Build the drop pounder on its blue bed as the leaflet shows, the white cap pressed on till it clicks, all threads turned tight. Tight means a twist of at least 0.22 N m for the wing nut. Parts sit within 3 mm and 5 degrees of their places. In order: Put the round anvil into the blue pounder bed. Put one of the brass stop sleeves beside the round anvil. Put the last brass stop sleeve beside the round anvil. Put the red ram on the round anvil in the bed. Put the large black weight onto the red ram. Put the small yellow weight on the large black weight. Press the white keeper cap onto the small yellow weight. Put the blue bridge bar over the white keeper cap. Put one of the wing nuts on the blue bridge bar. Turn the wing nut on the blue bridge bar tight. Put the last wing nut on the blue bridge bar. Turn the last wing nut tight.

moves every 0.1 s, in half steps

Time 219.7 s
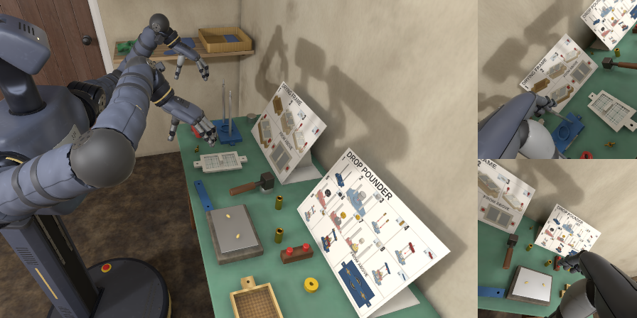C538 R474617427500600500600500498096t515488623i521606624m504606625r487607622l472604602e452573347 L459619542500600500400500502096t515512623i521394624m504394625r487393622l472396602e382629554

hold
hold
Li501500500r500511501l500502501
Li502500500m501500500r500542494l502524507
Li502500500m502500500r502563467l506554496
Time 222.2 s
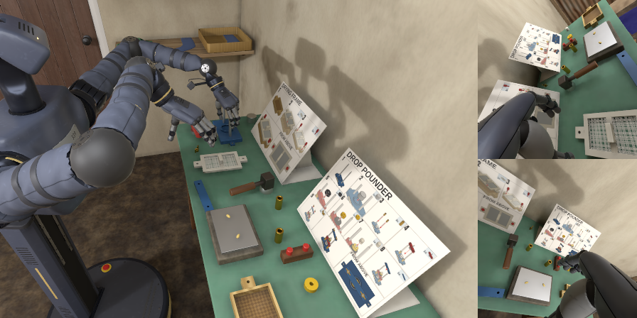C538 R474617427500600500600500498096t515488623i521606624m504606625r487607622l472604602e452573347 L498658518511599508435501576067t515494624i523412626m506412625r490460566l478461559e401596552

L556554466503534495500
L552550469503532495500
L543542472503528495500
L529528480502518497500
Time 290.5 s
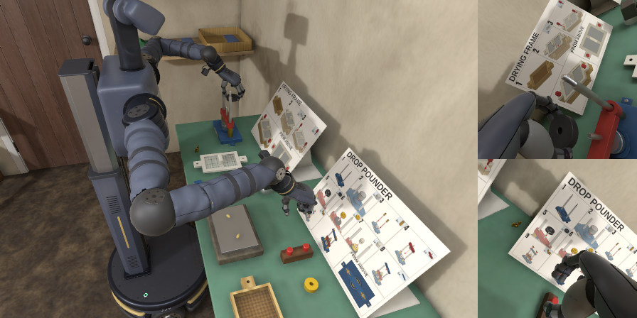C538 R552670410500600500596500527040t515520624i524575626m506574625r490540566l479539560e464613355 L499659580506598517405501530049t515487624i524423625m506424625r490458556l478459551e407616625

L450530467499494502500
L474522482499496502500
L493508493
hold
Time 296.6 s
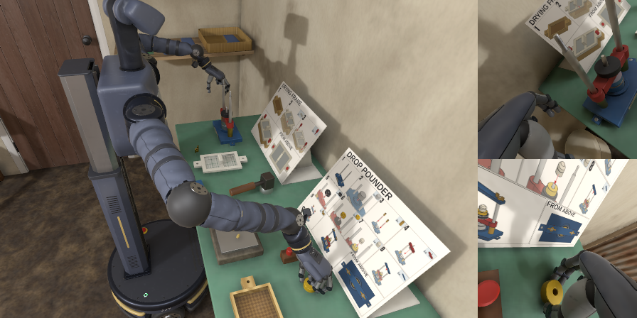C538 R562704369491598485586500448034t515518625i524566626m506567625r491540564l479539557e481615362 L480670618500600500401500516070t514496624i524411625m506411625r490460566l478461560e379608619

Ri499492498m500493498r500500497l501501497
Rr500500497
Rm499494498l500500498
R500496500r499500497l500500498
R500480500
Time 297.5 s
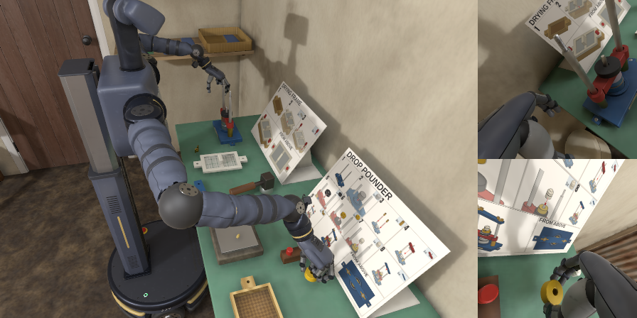C538 R562692373492598485587500451033t515518624i524566626m506566625r490541557l479541552e476613360 L480670618500600500401500516070t514496624i524411625m506411625r490460566l478461560e379608619

R488436584500482500500t501518497i499490498l500501499
R487442593502480501500t501519496i498489497m500492497r500501499
R487442593501480503500r500502499
R487442593499482502500
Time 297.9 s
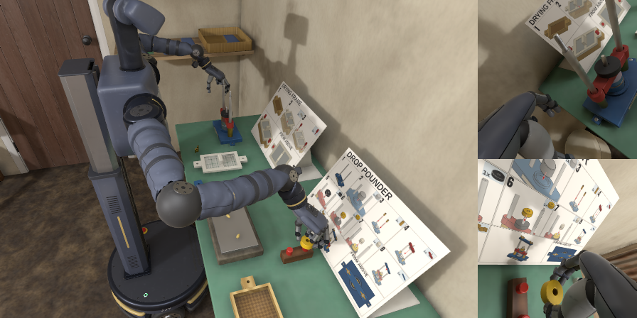C538 R560678391494599484593500463033t515518624i524566626m506566625r490542556l478542551e477612360 L480670618500600500401500516070t514496624i524411625m506411625r490460566l478461560e379608619

R487442593500482500500e527482514 Le501500498
R487440593500480500500e531478519
R487440593502480501500
R487442593502480501500
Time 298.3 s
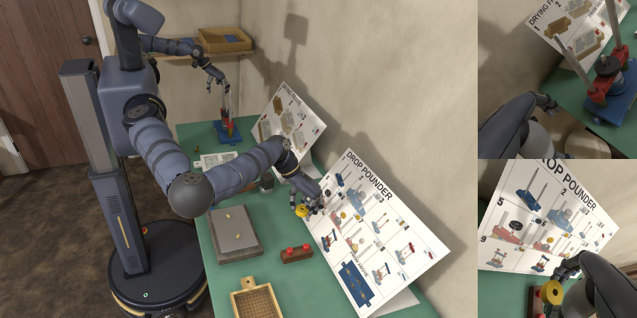C538 R557666412496598483597500477033t515518624i523566626m506566625r490543556l478542551e483608363 L480670618500600500401500516070t514496624i524411625m506411625r490460566l478461560e379608619

R487442593500482500500 L500498500
R486444592500482500500
R485444594502480501500e544468539
R484450596501480503500e546460544
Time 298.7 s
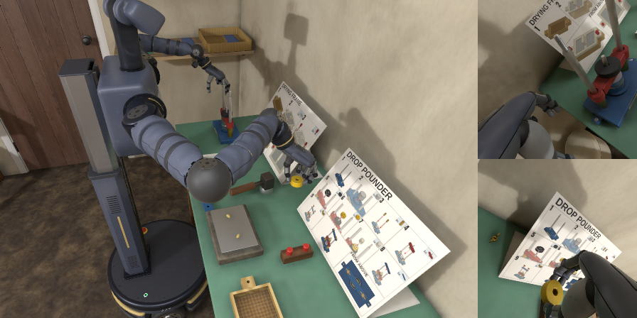C538 R554654432499599483600500491033t515518624i523566626m506566625r490543556l478542551e492603370 L480670618500600500401500516070t514496624i524411625m506411625r490460566l478461560e378608619

R482454599500480500500
R478464601500480500500
R474470604500480500500
R470480603500480500500
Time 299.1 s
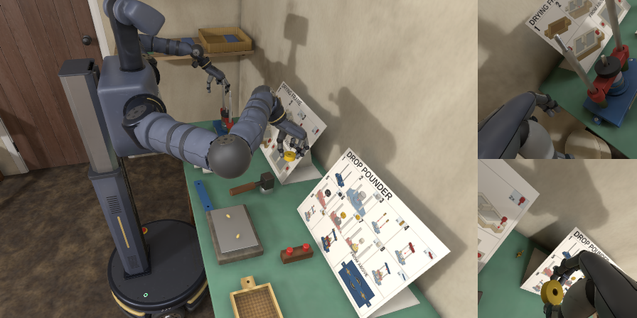C538 R551646450501598482600500504033t515518624i523566626m506566625r490543556l478542551e503596382 L480670618500600500401500516070t514496624i524411625m506411625r490460566l478461560e378609619

R467486604502480501500e543472571
R467492604502482501500e541474574
R465496603500482500500e539478578
R465500603500480500500e536484583
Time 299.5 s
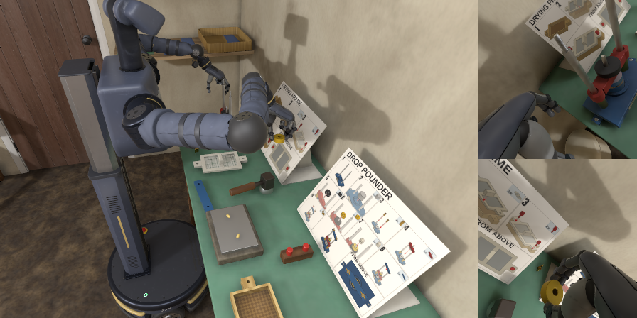C538 R544644473503598483598500518033t515518624i523566626m506566625r490543556l478542551e512591398 L480670618500600500401500516070t514496624i524411625m506411625r490460566l478461560e378608619

R464500605500480500500e532486585
R464500605502480501500e527492589
R463498602502480501500e521492588
R463498602500482500500e517492588
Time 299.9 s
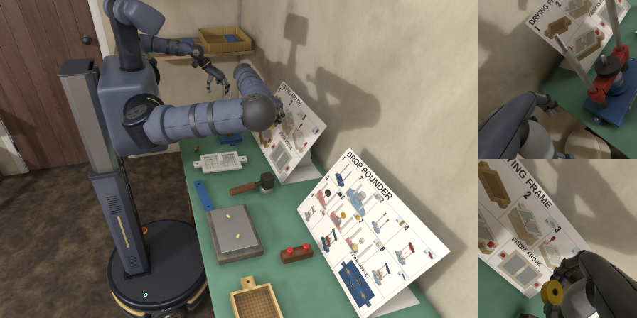C538 R536644498505598483594501534033t515518624i523566626m506566625r490543556l478542551e518588417 L480670618500600500401500516070t514496624i524411625m506411625r490460566l478461560e378608619

R463498602501482498500e511492593
R464500605501480498500e506496590
R464498605502480501500e500498592
R463498602502480501500e495500588
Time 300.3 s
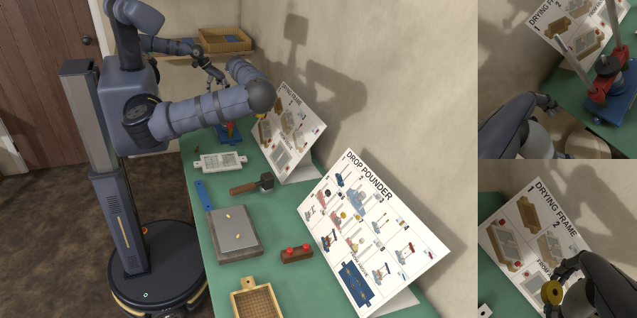C538 R528644521508598484588501547033t515518624i523566626m506566625r490543556l478542551e520587437 L480670618500600500401500516070t514496624i524411625m506411625r490460566l478461560e379608619

R463498602503482499500e491502588
R463500602501482498500e485506589
R465498603500480500500e479504588
R465498603500480500500e480524586
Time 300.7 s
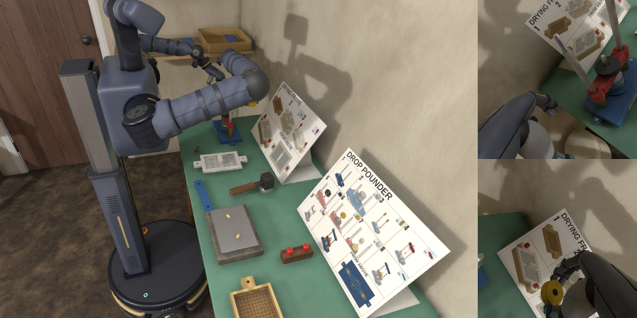C538 R521644543510598485581501559033t515518624i523566626m506566625r490543556l478542551e517588457 L480670618500600500401500516070t514496624i524411625m506411625r490460566l478461560e379608619

R463498602503480499500e478536585
R463502602503480499500
R461504598501480498500
R451516592501478498500
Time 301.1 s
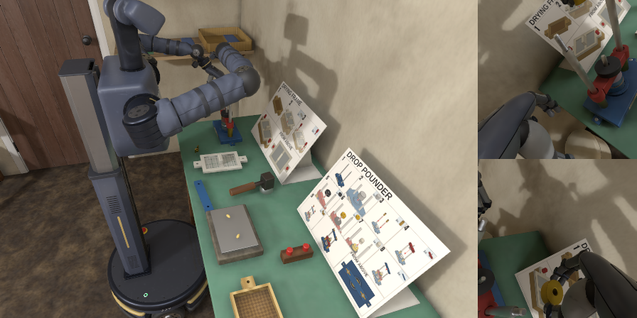C538 R513644565512598487571501570033t515518624i523566626m506566625r490543556l478542551e510594475 L480670618500600500401500516070t514496624i524411625m506411625r490460566l478461560e378608619

R442532579502476501500
R436554555502474501500
R434568527503476499500e491552523
R443566505501480498500e501564510
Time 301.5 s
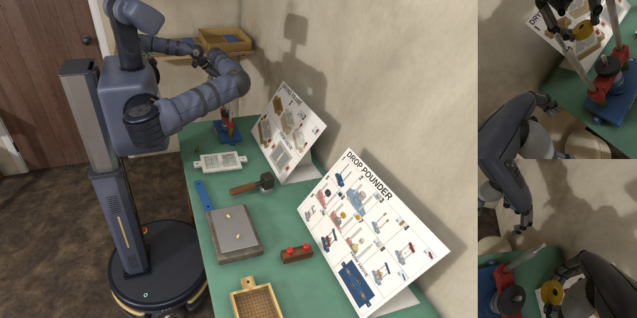C538 R501653578513598489559501581033t515518624i523566626m506566625r490543556l478542551e505602486 L480670618500600500401500516070t514496624i524411625m506411625r490460566l478461560e378609619

R456554492500486500500e506566501
R475530492502492501500
hold
hold
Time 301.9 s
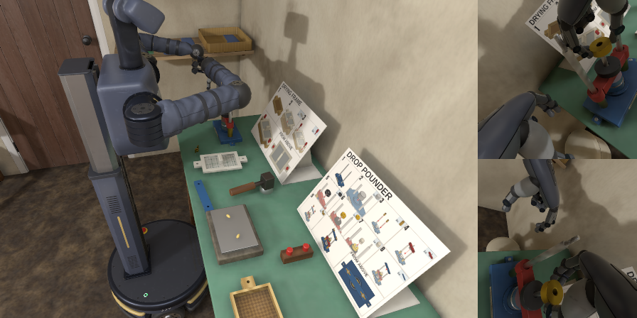C538 R494663577515599491552500586033t515518624i523566626m506566625r490543556l478542551e506611485 L480670618500600500401500516070t514496624i524411625m506411625r490460566l478461560e379607619

hold
hold
hold
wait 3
R500512500
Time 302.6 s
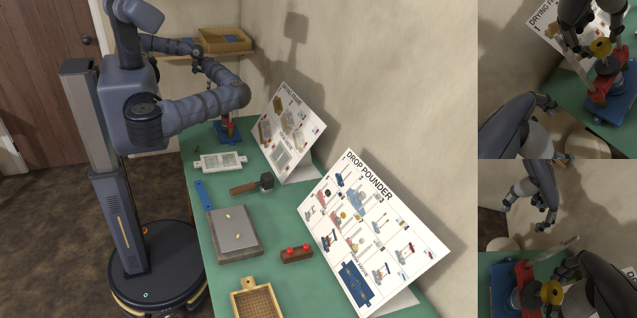C538 R494663577514599491552500586033t515518624i523566626m506566625r490543556l478542551e506611485 L480670618500600500401500516070t514496624i524411625m506411625r490460566l478461560e379607619

R499524502
R499528502
R500524500e498528499
R500522500e497532501 Le498498499
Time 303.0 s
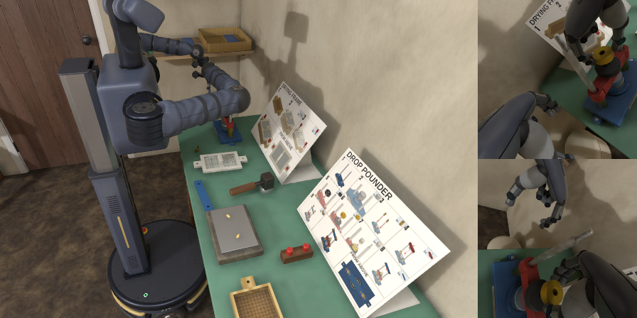C538 R494669578514599491551500586033t515518624i523566626m506566625r490543556l478542551e505615486 L480670618500600500401500516070t514496624i524411625m506411625r490460566l478461560e379607619

R501522498e498532499
R500524500e496528502
R500520500e497528498
R498512499e498518499
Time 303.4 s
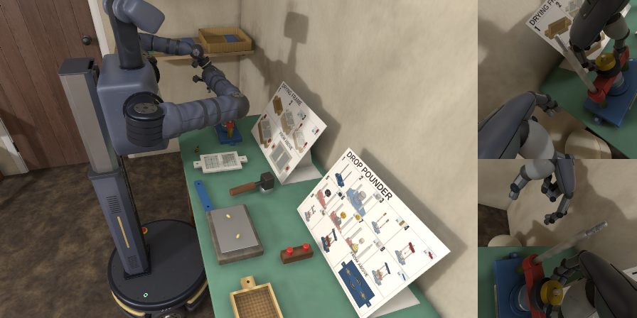C538 R494673578514599491552500586033t515518624i523566626m506566625r490543556l478542551e505622485 L480670618500600500401500516070t514496624i524411625m506411625r490460566l478461560e379607619

hold
hold
hold
Rt501514498i499492498m500494498
Rt500505499i500497499m500498499
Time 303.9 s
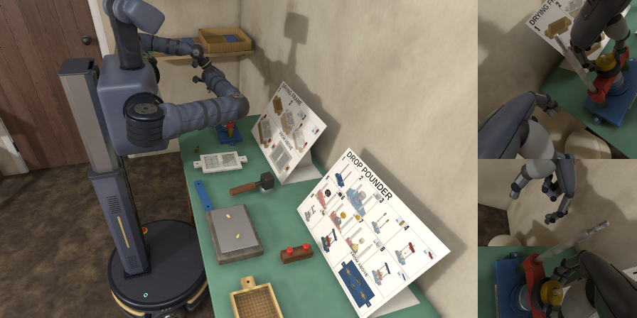C538 R494674578514599491552500586033t515518624i523566626m506566625r490543556l478542551e505622485 L480670618500600500401500516070t514496624i524411625m506411625r490460566l478461560e379607619

R500496500t500499500i500501500m500501500
Rt500498500i500502500m500502500
Rt500497500i500503500m500503500
R501494498t500501500i500501500m500501500
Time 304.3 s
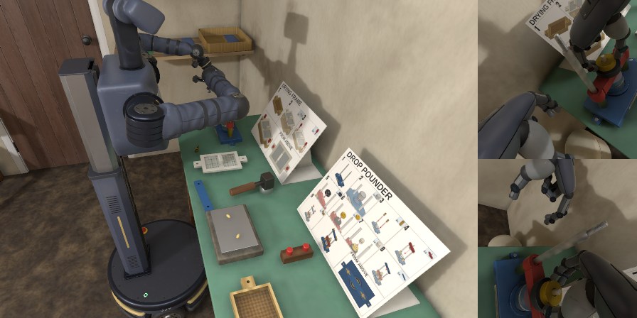C538 R494673578514599491552500586038t514515624i524568626m506569625r490543556l478542551e505622485 L480670618500600500401500516070t514496624i524411625m506411625r490460566l478461560e379607619

R504474500t500498500i500503500m500503500
R511448502500504500500t500501500i500506500m500505500r500498503l501498502
R524424507500508500500t500503500r500497504l501497503
R535410512500512500500r500498506l500499505e498436508
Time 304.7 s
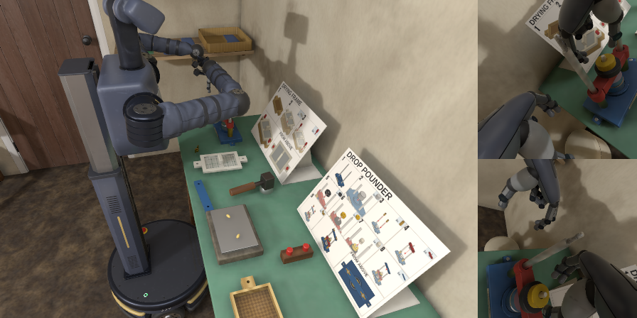C538 R496663579514599491554500584043t514516624i524574626m506573625r490541559l479540553e505617486 L480670618500600500401500516070t514496624i524411625m506411625r490460566l478461560e379607619

R546402509500514500500l500499504e497414505
R549404500502516501500t501502500e500406493
R554424470502518501500r500500502l500500502e515432472
R554448435503520499500r500500502l501500502e535462446
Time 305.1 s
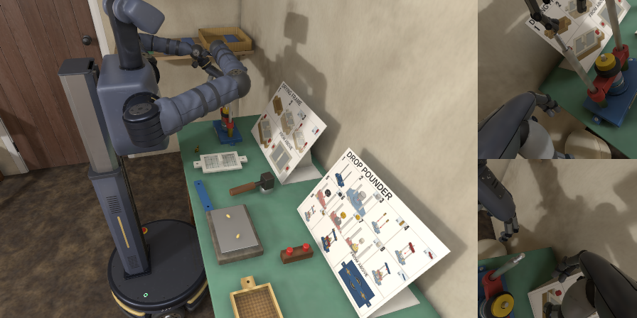C538 R506644577513599490563500577041t515519624i524575626m506574625r490540563l478539557e506600484 L480670618500600500401500516070t514496624i524411625m506411625r490460566l478461560e379607619

R548482410502518501500r500500502e549488424
R539508397502516501500r500500502l500500502e551500414
R533522393502516501500l500500501
R530524394500514500500
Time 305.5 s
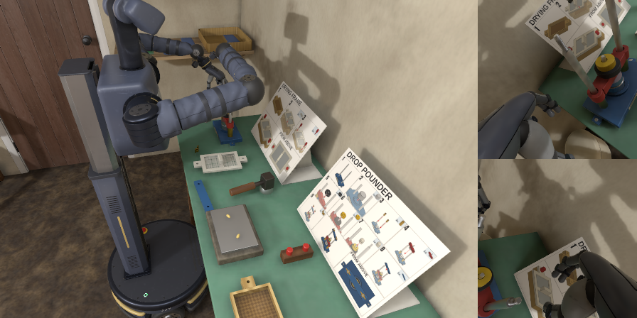C538 R515643557511599491573498569040t515519624i524575626m506574625r490540566l479539559e516599466 L480670618500600500401500516070t514496624i524411625m506411625r490460566l478461560e379607619

R530526394499514502500
R530526394499514502500
R530526394500514500500
R530526394500514500500
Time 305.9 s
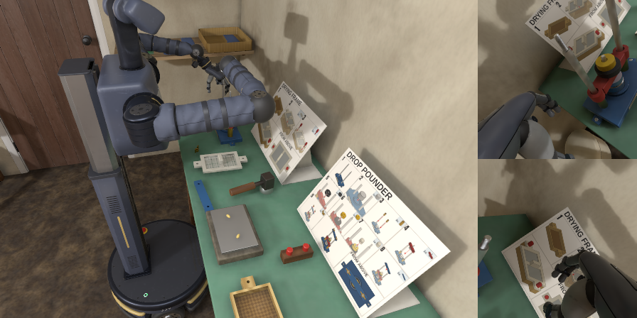C538 R521648534510599491579498561040t515519624i524575626m506574625r490540566l479539559e522603446 L480670618500600500401500516070t514496624i524411625m506411625r490460566l478461560e379607619

R530526394499516502500
R530524394499516502500
R530524394499514502500
R532522395502514501500
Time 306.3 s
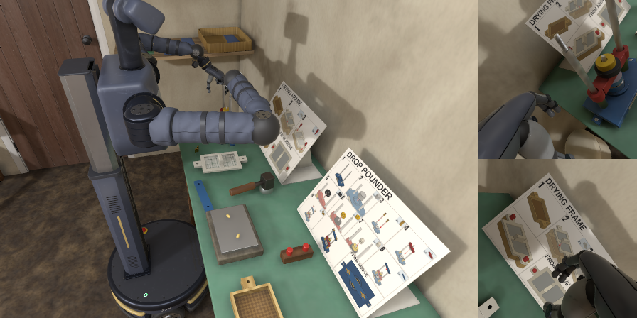C538 R528654511508599490586498551040t515519624i524575626m506574625r490540566l479539559e523608424 L480670618500600500401500516070t514496624i524411625m506411625r490460566l478461560e379607619

R532522395502514501500e479510396
R529524396500514500500
R529522396500514500500
R530522397499514502500
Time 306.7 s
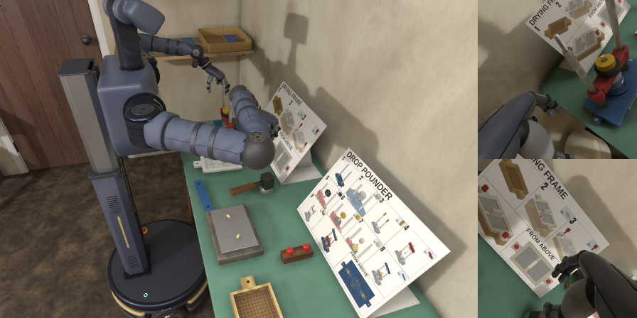C538 R534659489507599490591498542040t515519624i524575626m506574625r490540566l479539559e517611402 L480670618500600500401500516070t514496624i524411625m506411625r490460566l478461560e379608619

R532524395501514503500
R532524395502514501500e443504406
R530524394500514500500
R530522394500516500500
